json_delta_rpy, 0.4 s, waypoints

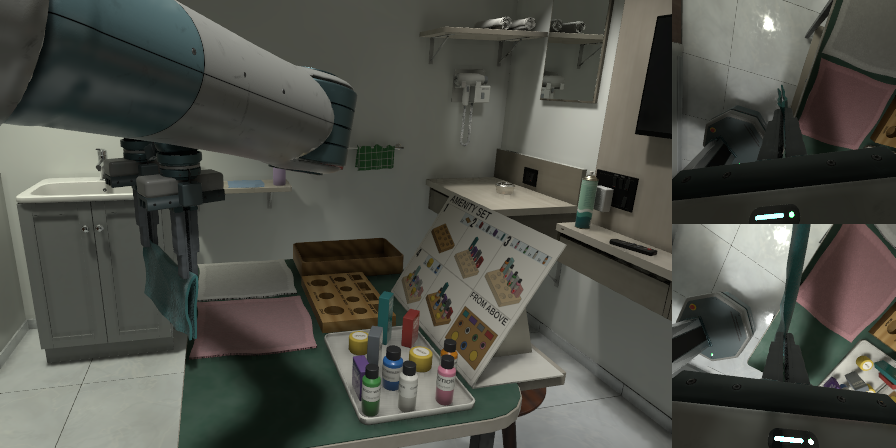R 588 136 210, 1 0 -100, 95 -30 1, 4. L 649 326 210, 0 0 -100, 95 -30 0, 5. Base. Camera 80 -505 525, 80 53 -28, 56 -83 2

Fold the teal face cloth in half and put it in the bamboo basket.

{"right": {"position": {"x": 0.1, "y": 0.2, "z": -0.1}, "rotation": {"roll": -0.1, "pitch": 0.0, "yaw": -0.2}, "grip": 0.00}, "left": {"position": {"x": 0.1, "y": 0.0, "z": 0.3}, "rotation": {"roll": -0.2, "pitch": 0.1, "yaw": 0.0}, "grip": 0.02}, "base": {"forward": 12.1, "left": 110.5, "turn_left": -14.5}}
